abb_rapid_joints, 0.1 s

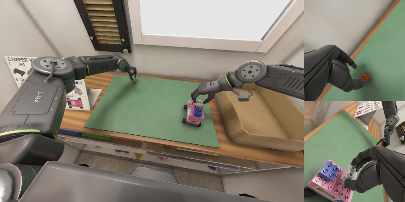R joints 111 60 -115 113 121 -50 -42, 454 -167 165, 1 0 -100, 16 99 0, 26, tips 13 20 104, 20 59 105, 5 59 105, -8 35 47, -18 35 42. L joints 93 33 -117 60 96 -33 15, 700 231 63, 0 0 -100, -97 26 0, 16, tips 12 -19 104, 13 -59 106, 5 -36 62, -9 -34 55, -18 -33 50. Torso joints 674. Base. Head 8 51. Camera 129 10 538, 62 9 -78, 15 -99 0
T_ROB_R: MoveAbsJ [111.4,60.5,-114.6,112.7,121.0,-50.3,-41.9], vmax, fine, tool0;
T_ROB_R: g_MoveTo 26.2;
T_ROB_R: Set_thumb [12.9,20.3,104.1];
T_ROB_R: Set_index [19.6,59.1,105.1];
T_ROB_R: Set_middle [5.1,59.2,104.8];
T_ROB_R: Set_ring [-8.2,35.4,47.2];
T_ROB_R: Set_little [-18.4,35.1,42.4];
T_ROB_L: MoveAbsJ [93.2,32.5,-117.5,59.7,96.5,-32.7,15.1], vmax, fine, tool0;
T_ROB_L: g_MoveTo 16.2;
T_ROB_L: Set_thumb [12.4,-19.0,104.5];
T_ROB_L: Set_index [12.6,-59.5,105.6];
T_ROB_L: Set_middle [4.9,-36.2,62.1];
T_ROB_L: Set_ring [-8.6,-33.7,55.5];
T_ROB_L: Set_little [-18.2,-32.9,50.5];
Set_torso [674.3];
Set_base [0.0,0.0,0.0];
Set_head [8.5,51.3];

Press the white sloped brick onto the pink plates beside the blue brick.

T_ROB_R: MoveAbsJ [108.1,60.3,-114.6,111.4,121.1,-50.1,-46.6], vmax, fine, tool0;
T_ROB_R: g_MoveTo 11.4;
T_ROB_R: Set_thumb [14.6,40.5,97.7];
T_ROB_R: Set_index [18.7,49.2,103.1];
T_ROB_R: Set_middle [4.8,49.6,101.3];
T_ROB_R: Set_ring [-8.3,35.1,47.5];
T_ROB_R: Set_little [-18.1,35.1,42.3];
T_ROB_L: MoveAbsJ [93.1,32.8,-117.2,59.9,96.8,-32.9,14.2], vmax, fine, tool0;
T_ROB_L: g_MoveTo 16.6;
T_ROB_L: Set_thumb [12.5,-18.8,104.5];
T_ROB_L: Set_index [12.8,-60.1,105.3];
T_ROB_L: Set_middle [4.8,-36.4,61.8];
T_ROB_L: Set_ring [-8.0,-33.8,54.8];
T_ROB_L: Set_little [-17.9,-32.9,49.7];
Set_head [8.4,51.3];
